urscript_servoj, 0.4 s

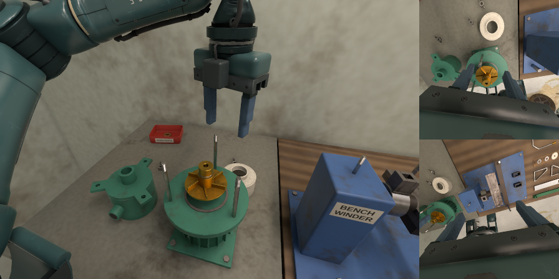R joints 152 29 -123 75 -41 107 -142, 422 -201 381, 0 0 -100, 0 -100 0, 110. L joints 120 32 -87 100 -62 103 -128, 397 109 253, 0 0 -100, -33 -94 0, 62. Torso joints 291. Base. Head 21 34. Camera 112 32 417, 77 30 -57, 36 -93 0
servoj([2.6481, 0.5064, -2.1439, 1.3161, -0.7190, 1.8681, -2.4774]) # right
rq_move(0) # right
servoj([2.0891, 0.5647, -1.5246, 1.7369, -1.0745, 1.8018, -2.2342]) # left
rq_move(111) # left
set_torso([0.291])
set_base([0.000, 0.000, 0.0000])
set_head([0.3692, 0.6010])

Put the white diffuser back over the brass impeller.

servoj([2.6476, 0.5082, -2.1444, 1.3212, -0.7194, 1.8645, -2.4756]) # right
servoj([1.9842, 0.4627, -1.6472, 1.5544, -1.2085, 1.6776, -1.9872]) # left
rq_move(104) # left
set_torso([0.293])
set_base([0.000, 0.000, 0.0001])
